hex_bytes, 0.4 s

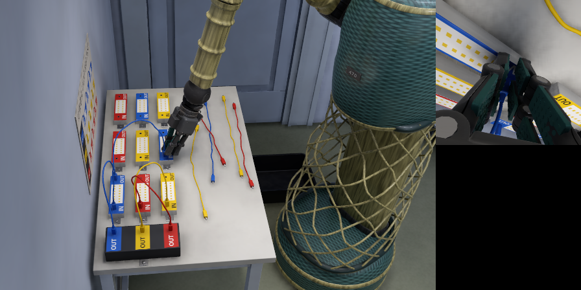R -105 1170 1244, -36 91 -20, 48 0 -88, 11. Camera 1219, 3 68 74, 100 -4 0

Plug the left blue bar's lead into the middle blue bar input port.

8017FF800800807800BDE
